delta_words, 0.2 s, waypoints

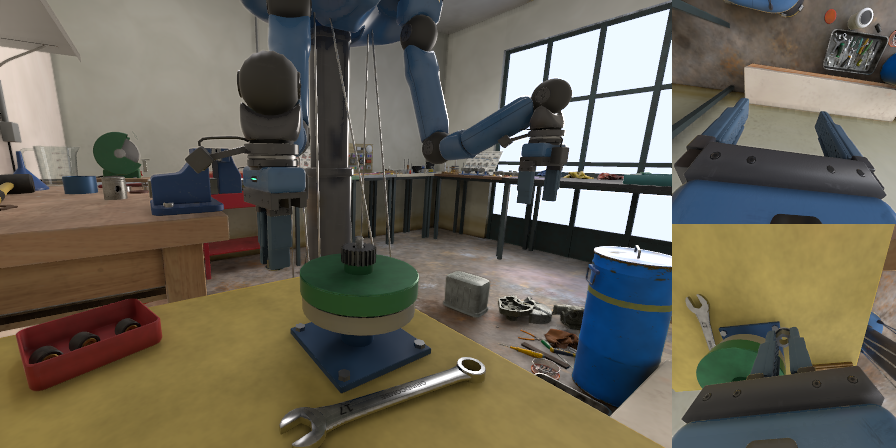R -84 133 412, -1 100 -1, -58 0 81, 18. L 477 86 732, 0 100 0, 88 0 48, 94. Base. Camera 248, 0 20 98, 100 -1 0

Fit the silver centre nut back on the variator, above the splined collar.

R right 16 up 15 near 3 tipaway 1 ccw 9 close 18 L right 0
